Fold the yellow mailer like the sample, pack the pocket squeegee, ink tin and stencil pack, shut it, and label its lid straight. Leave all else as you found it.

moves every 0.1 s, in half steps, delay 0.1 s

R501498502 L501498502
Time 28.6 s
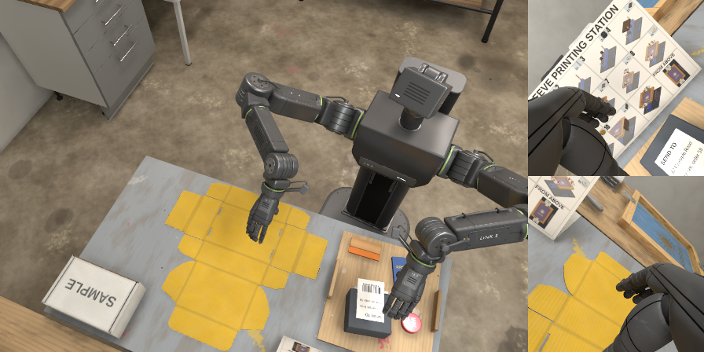C557 R501756372500600500450500413081t513490603i518589604m503590605r489590602l476588586e493718466 L579745319500600500550500587081t513510603i518411604m503410605r489410602l476412586e666704355

R501494502 L501496502
R501486502e500488497 L501486502e499490498
R501474502e500474497 L501474502e499476498
R504460502e500460497 L503460503e499460498
R504448502e500450497 L503448503e497452500
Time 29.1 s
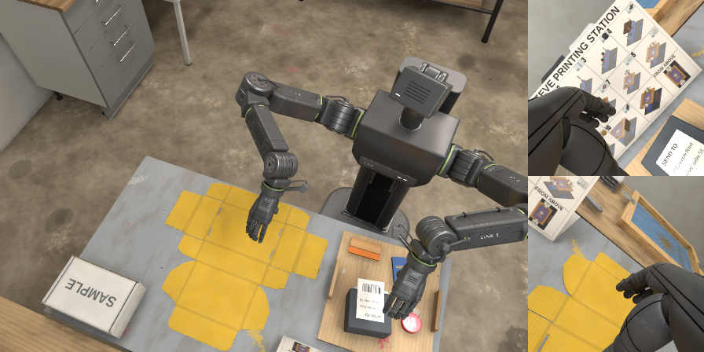C557 R501754372500600500450500413081t513490603i518589604m503590605r489590602l476588586e493715466 L579742319500600500550500587081t513510603i518411604m503410605r489410602l476412586e666701355

R503436503e502446496 L503436503e497446500
R501434502e502444496 L503434500e497446500
R501438502e500444497 L501440502e497446500
R501444502e500446497 L501446502e497446500
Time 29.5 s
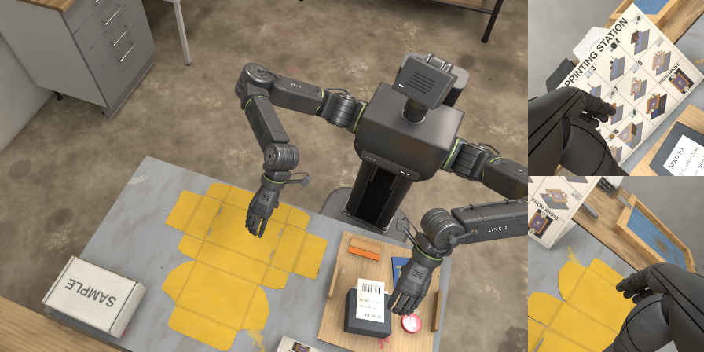C557 R501745372500600500450500413081t513490603i518589604m503590605r489590602l476588586e493708466 L579733319500600500550500587081t513510603i518411604m503410605r489410602l476412586e666694355

R501446502e500446497 L501446502e497448500
R501450502e500448497 L501448502e499450498
R501448502e500448497 L503448503e499450498
R503448503e500448497 L503448503e499450498
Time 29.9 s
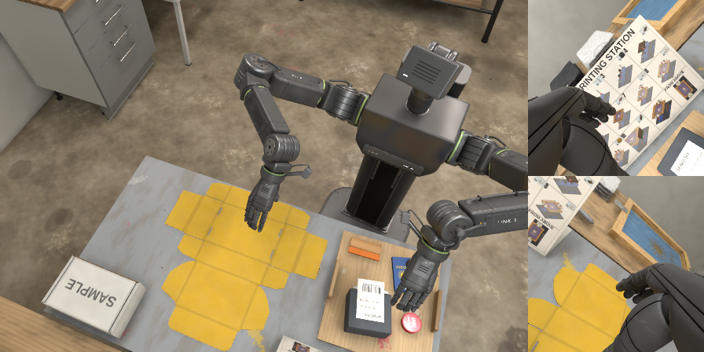C557 R501735372500600500450500413081t513490603i518589604m503590605r489590602l476588586e493699466 L579724319500600500550500587081t513510603i518411604m503410605r489410602l476412586e666685355

R503446503e500448497 L503446500e499450498
R504446502e500448497 L503446500e497450500
R503450500e499450496 L501452502e499450498
R501448502e499448496 L503448503e499448498
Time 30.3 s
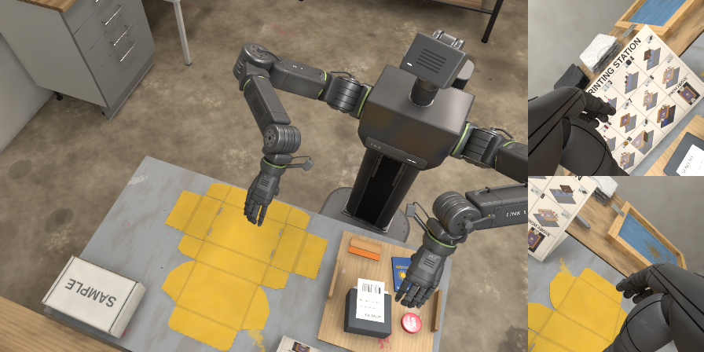C557 R501725372500600500450500413081t513490603i518589604m503590605r489590602l476588586e493687466 L579714319500600500550500587081t513510603i518411604m503410605r489410602l476412586e666674355

R501446502e500446497 L503446503e499446498
R501444502e500446497 L501444502e499446498
R503446503e500446497 L501448502e497448497
R503454503e499448498 L501454502e497450497
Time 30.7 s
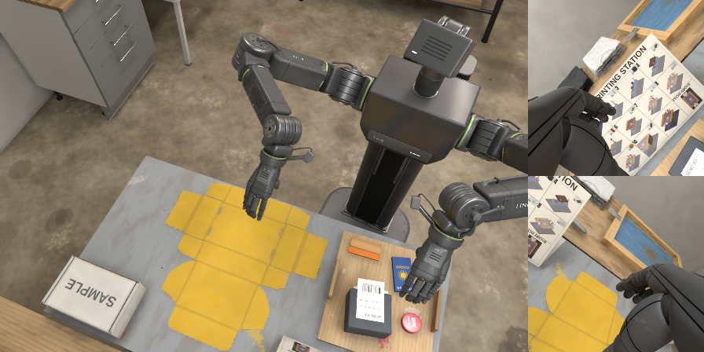C557 R501716372500600500450500413081t513490603i518589604m503590605r489590602l476588586e493678466 L579705319500600500550500587081t513510603i518411604m503410605r489410602l476412586e666664355

R501468502e499460498 L503466503e499460496
R503482500 Le499476498
hold
L503496500
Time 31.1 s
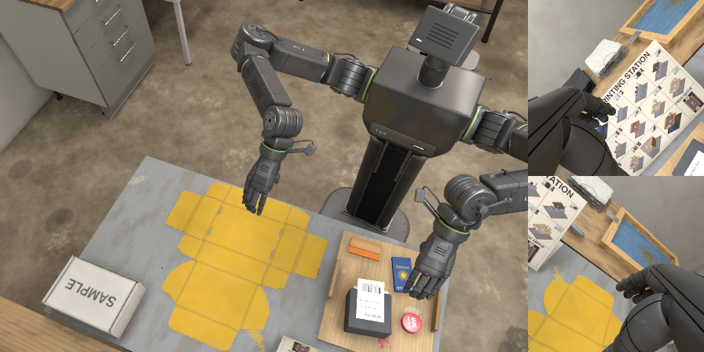C557 R501711372500600500450500413081t513490603i518589604m503590605r489590602l476588586e493673466 L579700320500600500550500587081t513510603i518411604m503410605r489410602l476412586e666659355

R501496502
hold
hold
hold
B499496501
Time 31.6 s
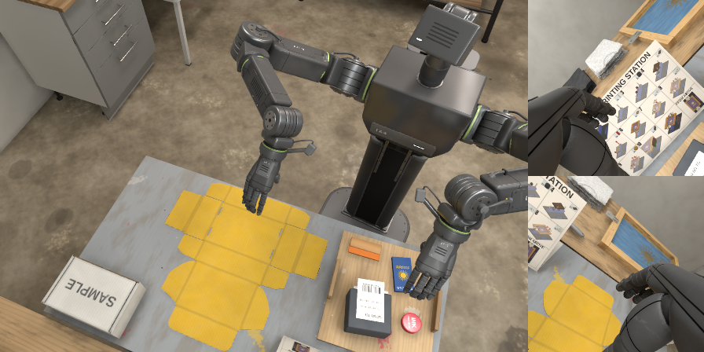C557 R501711372500600500450500413081t513490603i518589604m503590605r489590602l476588586e493673466 L579699319500600500550500587081t513510603i518411604m503410605r489410602l476412586e666659355

B498489502
B496480504
B495472505
B493464507
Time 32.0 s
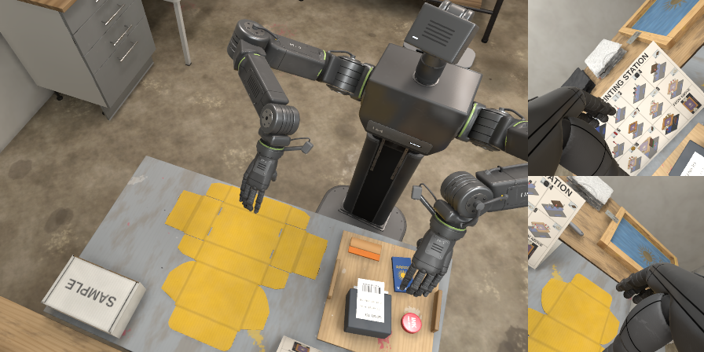C557 R498711374500600500451500413081t513490603i518589604m503590605r489590602l476588586e490673468 L577700322499600500549500587081t513510603i518411604m503410605r489410602l476412586e663659358

B492458508
B490452509
B490447510
B489443511
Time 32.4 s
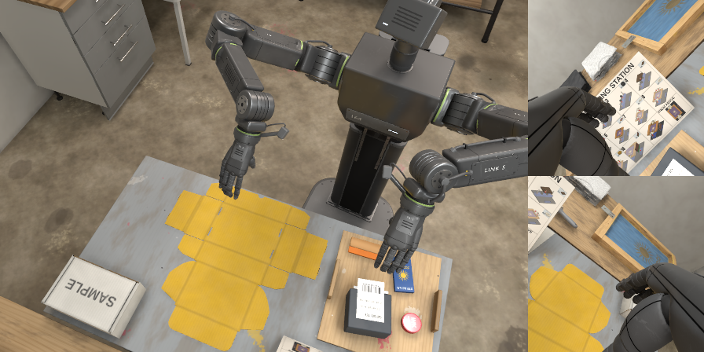C557 R485711385500600500453500412081t513490603i518589604m503590605r489590602l476588586e475673477 L564699335500600500547500588081t513510603i518411604m503410605r489410602l476412586e652659372

B489440512
B488437512
B488437512
B488438511
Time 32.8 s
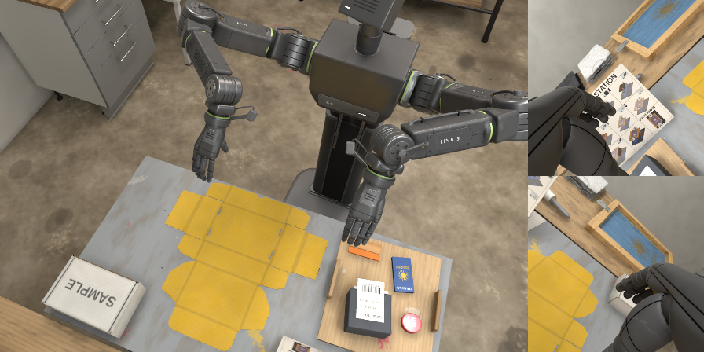C557 R464711399500600500457500410081t513490603i518589604m503590605r489590602l476588586e449673492 L545699353500600500543500590081t513510603i518411604m503410605r489410602l476412586e629659395

B489440511
B489442511
B490446511
B491452509
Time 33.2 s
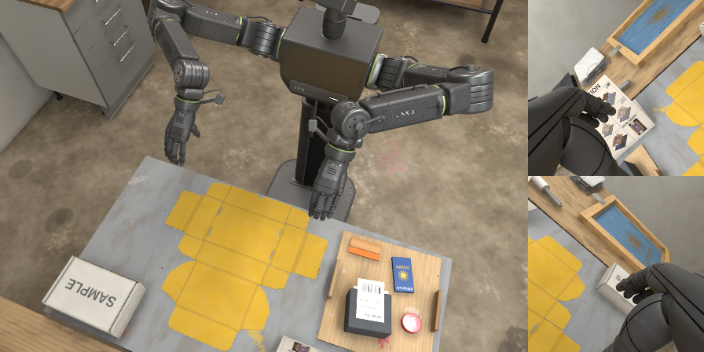C557 R445711411500600500460500408081t513490603i518589604m503590605r489590602l476588586e427673503 L529699367500600500540500592081t513510603i518411604m503410605r489410602l476412586e611659412

B492458508
B493464507
B494472506
B496480504
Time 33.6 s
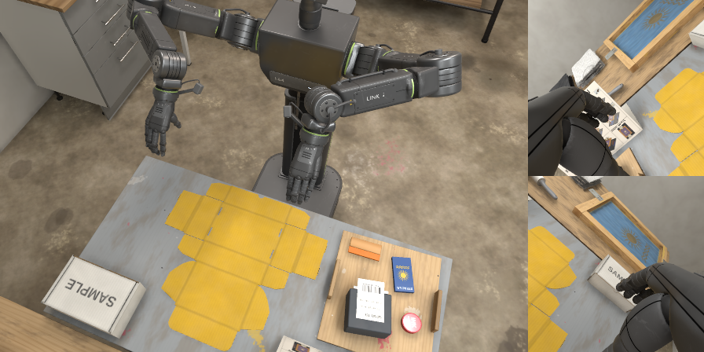C557 R434711418501600500462500408081t513490603i518589604m503590605r489590602l476588586e414673510 L518699376500600500538500592081t513510603i518411604m503410605r489410602l476412586e600659423

B498488502
hold
hold
hold
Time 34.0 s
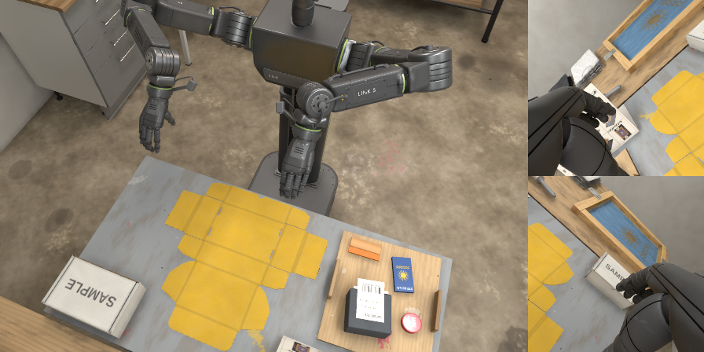C557 R432711419500600500462500407081t513490603i518589604m503590605r489590602l476588586e412673511 L516699378500600500538500593081t513510603i518411604m503410605r489410602l476412586e598659425

hold
hold
hold
hold
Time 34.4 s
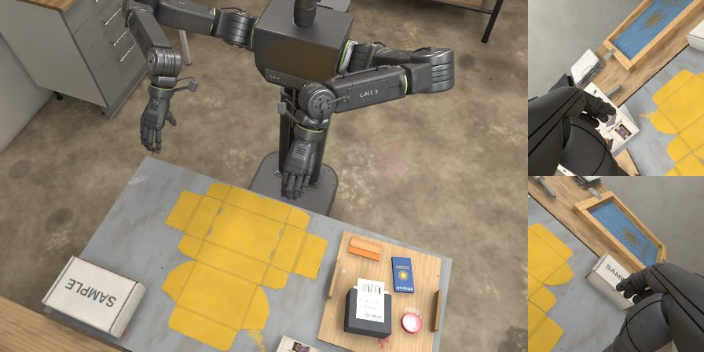C557 R432711419500600500462500407081t513490603i518589604m503590605r489590602l476588586e412673511 L516699378500600500538500593081t513510603i518411604m503410605r489410602l476412586e598659425

hold
hold
hold
hold
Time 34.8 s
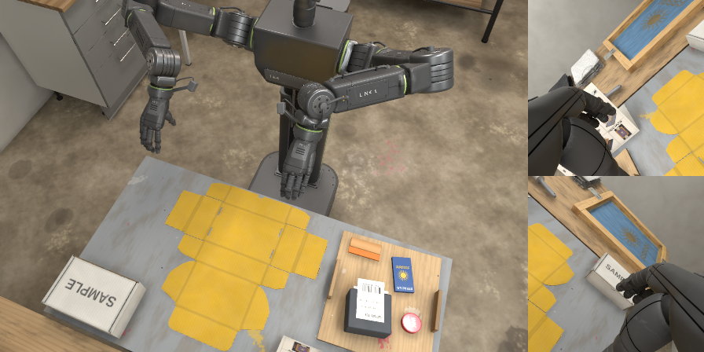C557 R432711419500600500462500407081t513490603i518589604m503590605r489590602l476588586e411673511 L516699378500600500538500593081t513510603i518411604m503410605r489410602l476412586e598659425

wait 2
R509504499499500496500
R523512495499500484500
R544522488501500468500
R567530482503502450500
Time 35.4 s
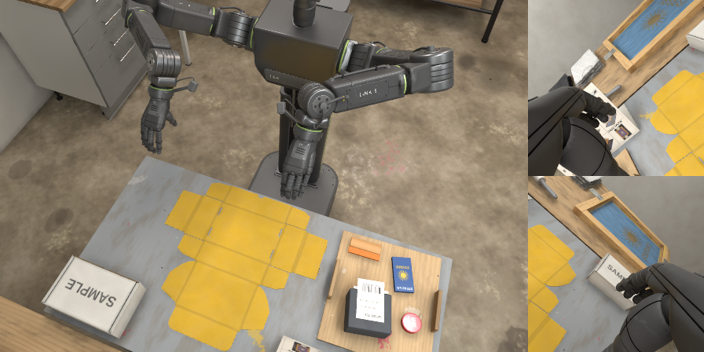C557 R434712419506600500462502407081t513490603i518589604m503590605r489590602l476588586e411674510 L516699378500600500538500593081t513510603i518411604m503410605r489410602l476412586e598659425

R591534474503504431500e496522469
R609534469504510411500e496530464
R622526463507518393500e495538460
R625512454511528378500e494550454
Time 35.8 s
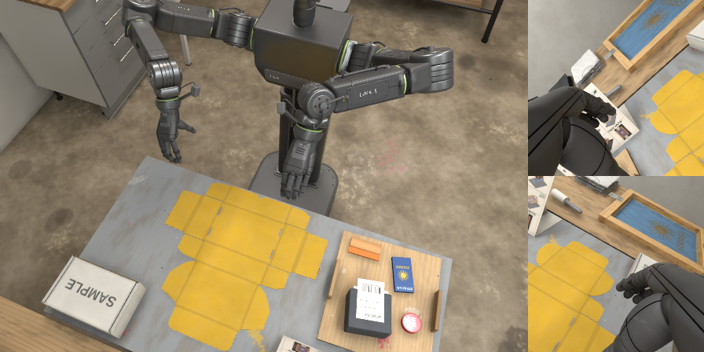C557 R451718414545589501464520409081t513490603i518589604m503590605r489590602l476588586e411679504 L516699378500600500538500593081t513510603i518411604m503410605r489410602l476412586e598659425

R617494441516542363500e494560451
R594482424525556352500e494572451
R557478408535570341500e495584453
R511488392548584335500e498592456
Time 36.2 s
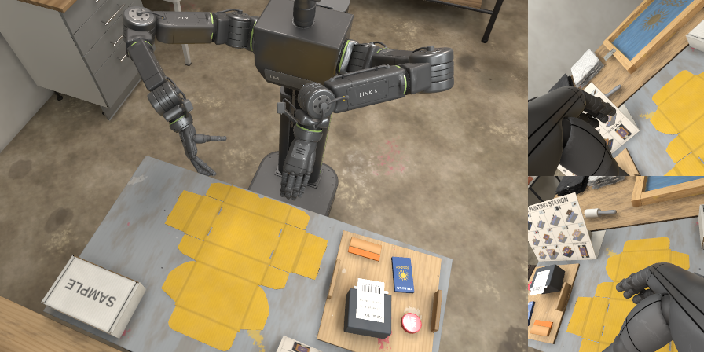C557 R472716403595530489473556421081t513490603i518589604m503590605r489590602l476588586e410689496 L516699378500600500538500593081t513510603i518411604m503410605r489410602l476412586e598659425

R457520380560598332500e501600461
R408570381573610333500e504606466
R369632394584620336500
R344680425595628335500
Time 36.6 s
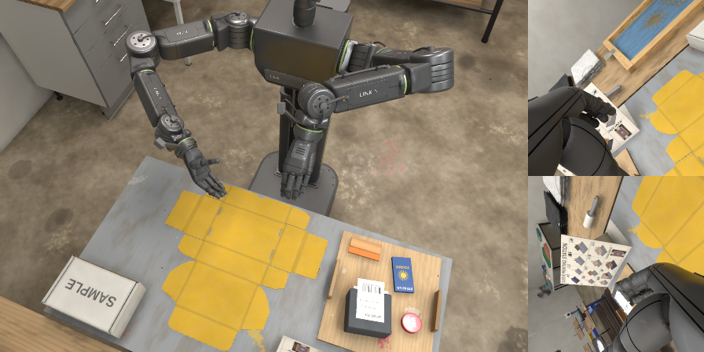C557 R464717381564458436512588454081t513490603i518589604m503590605r489590602l476588586e410706490 L516699378500600500538500593081t513510603i518411604m503410605r489410602l476412586e598659425

R331688460601632322500e513598491
R336674497598638307500e512576497
R359652532589640303500e509558503
R392618561574638318500e505534504
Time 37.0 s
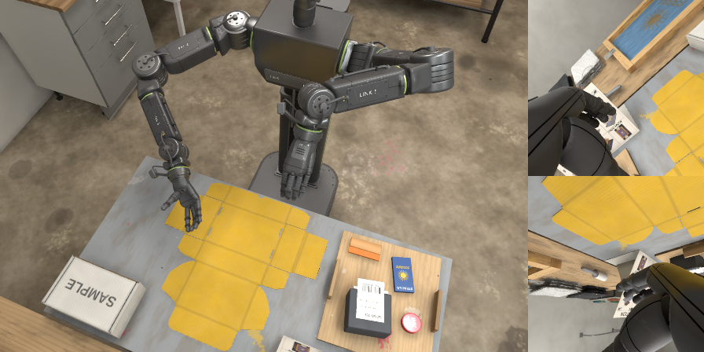C557 R432748372462496408572561467081t513490603i518589604m503590605r489590602l476588586e412720490 L516699378500600500538500593081t513510603i518411604m503410605r489410602l476412586e598659425

R422580575561632341500e501512504
R447546580552624363500
R469522577546612384500
R486510574540600400500
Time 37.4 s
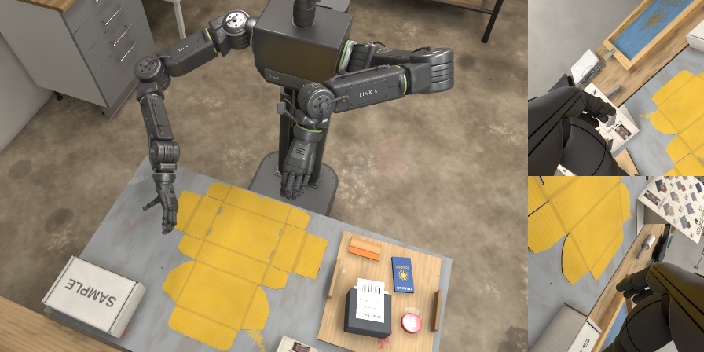C557 R417765386443573463563510423081t513490603i518589604m503590605r489590602l476588586e412722491 L516699378500600500538500593081t513510603i518411604m503410605r489410602l476412586e598659425

R498500566536588417500
R506494556532574432500
R511490546527560446500
R510490534520546461500
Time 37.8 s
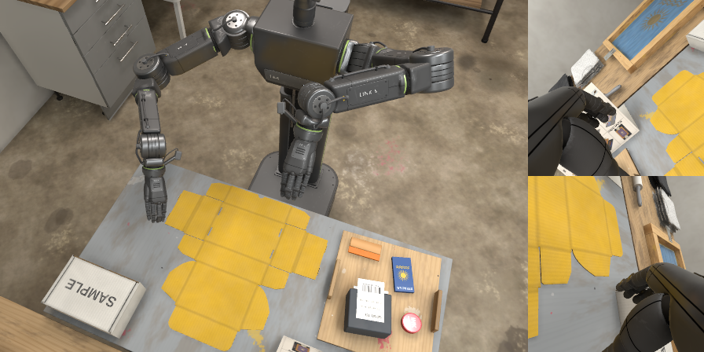C557 R418766397473596500525507403081t513490603i518589604m503590605r489590602l476588586e411722493 L516699378500600500538500593081t513510603i518411604m503410605r489410602l476412586e598659425

R506492524514530474500
R504494514507516486500
hold
R502498503502502499500
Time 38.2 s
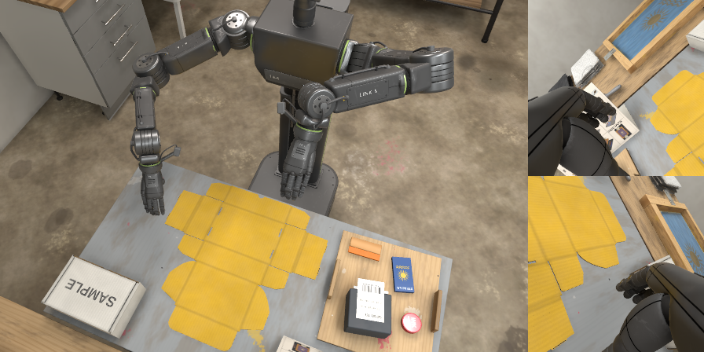C557 R420765402494599513505513401081t513490603i518589604m503590605r489590602l476588586e411721493 L516699378500600500538500593081t513510603i518411604m503410605r489410602l476412586e598659425

hold
hold
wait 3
R503496505
hold
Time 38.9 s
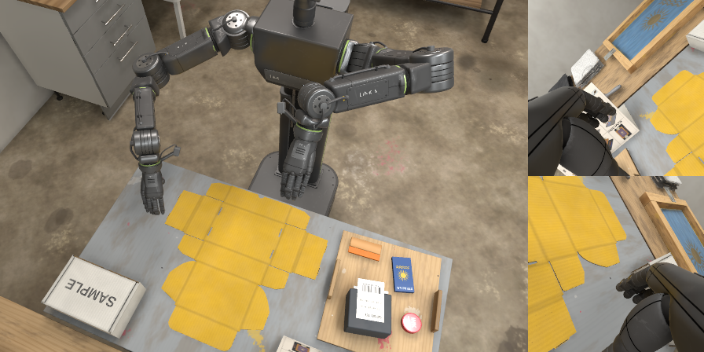C557 R420765402494599514505514401081t513490603i518589604m503590605r489590602l476588586e411721493 L516699378500600500538500593081t513510603i518411604m503410605r489410602l476412586e598659425

hold
hold
R503502501 L503506501
R503512501 L511540491502506499500
R503526501 L520580480502512496500
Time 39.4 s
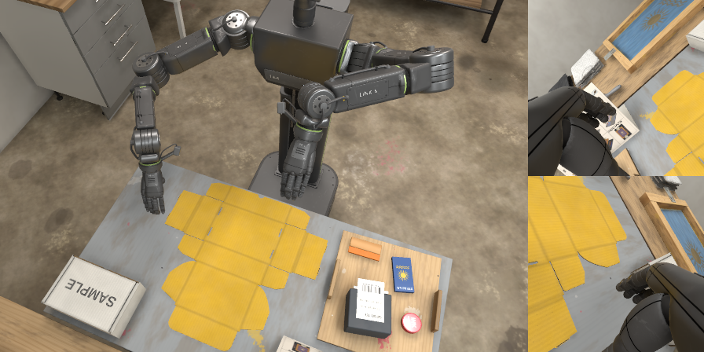C557 R420765402494599514505514401081t513490603i518589604m503590605r489590602l476588586e411721493 L516700378500600500538500593081t513510603i518411604m503410605r489410602l476412586e598659425

R501536502 L529610471504516495500e520550472
R502540499 L531622468504518495500e519554471
R503540501 L531626468502518496500e517556472
R503538501 L529626471502518496500e513558472
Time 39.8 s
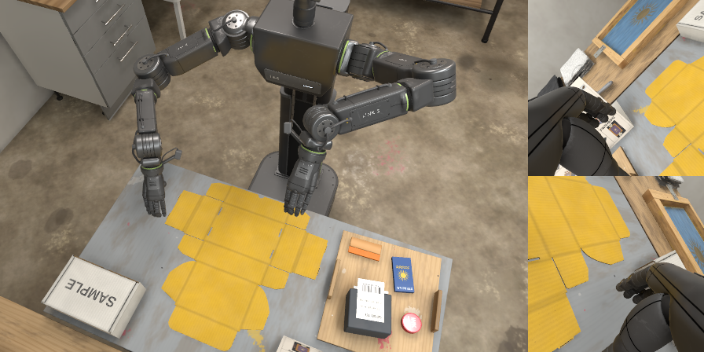C557 R420771402494599514505514401081t513490603i518589604m503590605r489590602l476588586e411724493 L521718372503600502546497588081t513510603i518411604m503410605r489410602l476412586e602669420

R501540502 L529624471502518496500e510562472
R501540502 L529624471504518495500e511576469
R501540502 L530624469504518495500e506580470
R501542502 L531624468504518495500e502574475
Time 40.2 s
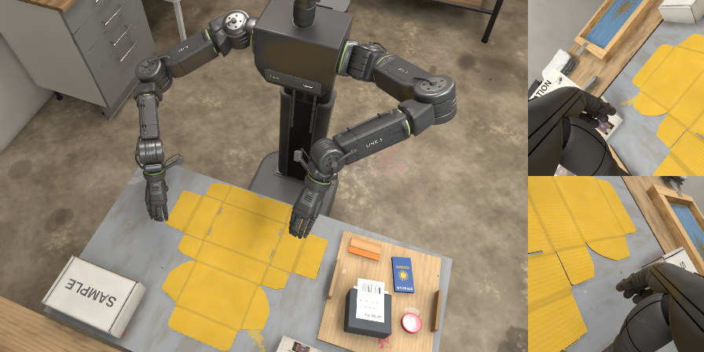C557 R420778402494599514505514401081t513490603i518589604m503590605r489590602l476588586e412727493 L525740367506600504556494583081t513510603i518411604m503410605r489410602l476412586e604680415

R501540502 L530624469502518496500e495568477
R499540503 L530624469501518494500e490572478
R502540503 L528624470501516494500e492580481
R502540503 L530624469502516496500e489580483
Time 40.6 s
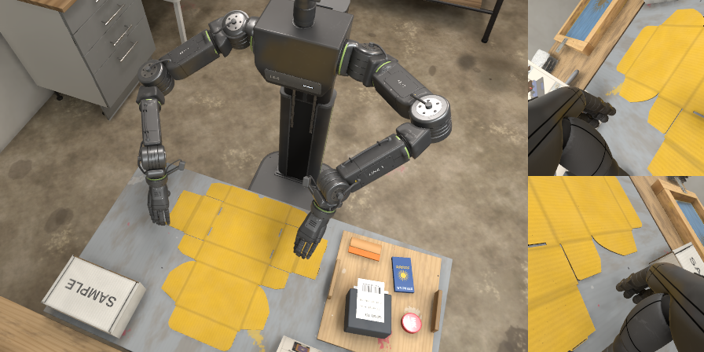C557 R420786402494599514505514401081t513490603i518589604m503590605r489590602l476588586e413730493 L530761361510599505564490576081t513510603i518411604m503410605r489410602l476412586e604693411

R502540503 L529624471502516496500e480574484
R502540506 L527626473502516496500e474572486
R502538506 L522626483502514496500e469568489
R502536506 L517620494
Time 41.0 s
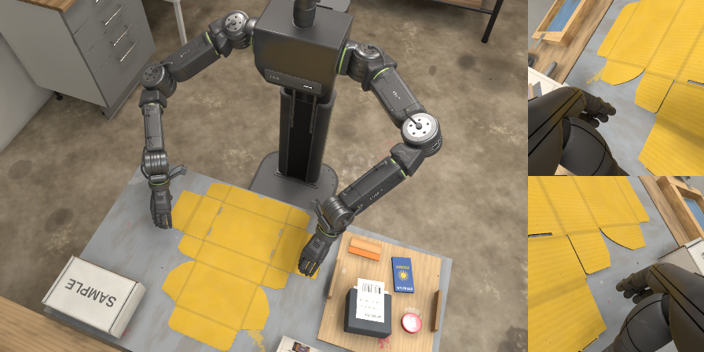C557 R420793402494599514505514401081t513490603i518589604m503590605r489590602l476588586e414732493 L535783356513599506571487569081t513510603i518411604m503410605r489410602l476412586e600705409

R503526505 L510586501
hold
hold
hold
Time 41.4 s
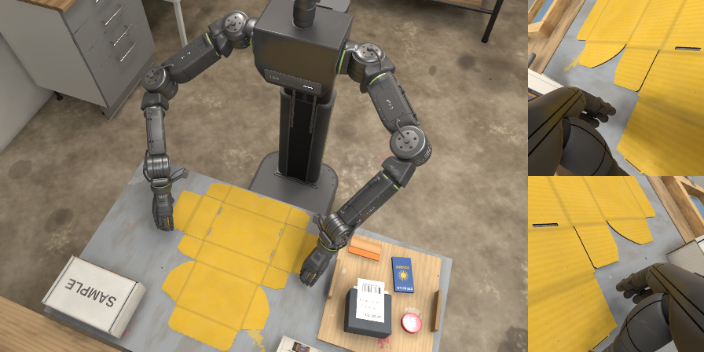C557 R420797402494599514505514401081t513490603i518589604m503590605r489590602l476588586e415734493 L537797355514599506572486567081t513510603i518411604m503410605r489410602l476412586e598711408

hold
R501500502
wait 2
R499500503 L501496504
hold
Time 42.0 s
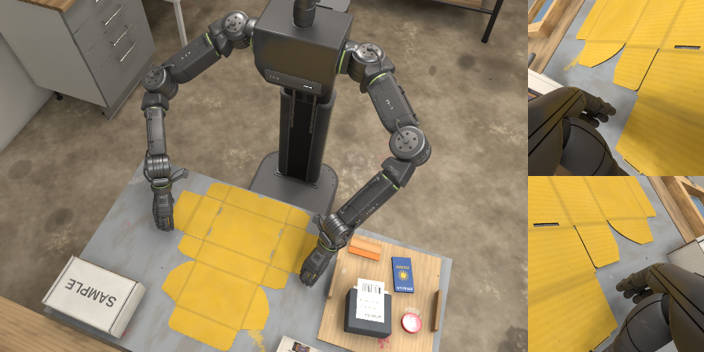C557 R420797403494599514505514401081t513490603i518589604m503590605r489590602l476588586e415734492 L537797355514599506572486568081t513510603i518411604m503410605r489410602l476412586e598711408

hold
R501498502
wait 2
Le500514500
Le510534505
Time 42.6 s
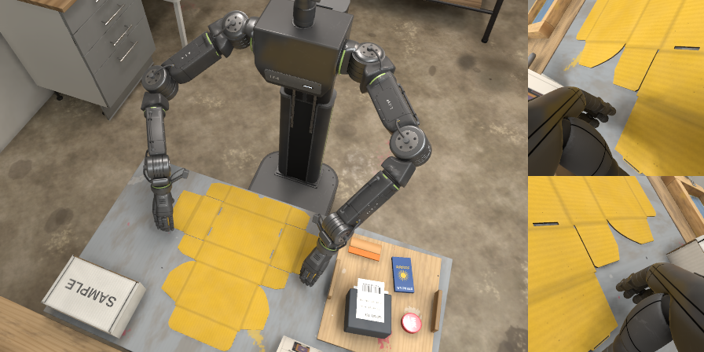C557 R420797403494599514505514401081t513490603i518589604m503590605r489590602l476588586e415734492 L537797355514599506572486568081t513510603i518411604m503410605r489410602l476412586e598711408

Le519550511
Le521560515
Le518562517
Le515564519
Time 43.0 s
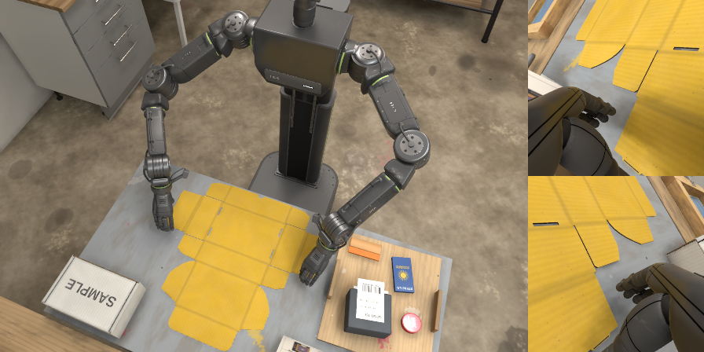C557 R420797403494599514505514401081t513490603i518589604m503590605r489590602l476588586e415734492 L537797355514599506572486568081t513510603i518411604m503410605r489410602l476412586e602720411

Le511564521
L501500502e504564521
Le500564522
Le495562522
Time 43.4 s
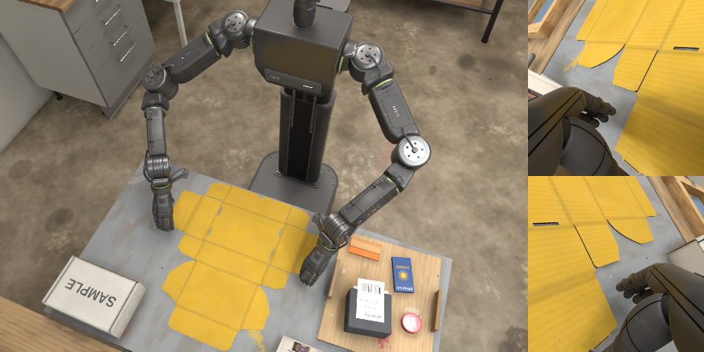C557 R420797403494599514505514401081t513490603i518589604m503590605r489590602l476588586e415734492 L537797355514599506572486567081t513510603i518411604m503410605r489410602l476412586e604730414

hold
Le495528510
hold
hold
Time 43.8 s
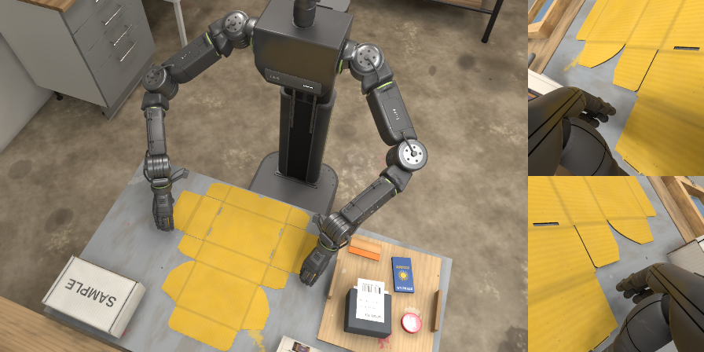C557 R420797403494599514505514401081t513490603i518589604m503590605r489590602l476588586e415734492 L537797355514599506572486568081t513510603i518411604m503410605r489410602l476412586e603736417

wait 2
R501500502
R501504502 L501504502
R501508502 L501508502
R501512502 L501512502
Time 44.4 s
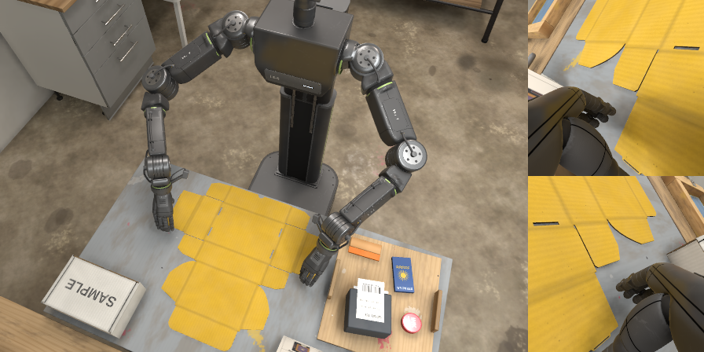C557 R420798402494599514505514401081t513490603i518589604m503590605r489590602l476588586e415734492 L537797355514599506572486568081t513510603i518411604m503410605r489410602l476412586e603737417

R501512502 L501512502
R501512502 L501512502
R501512502 L499512503
R501514502 L499514503
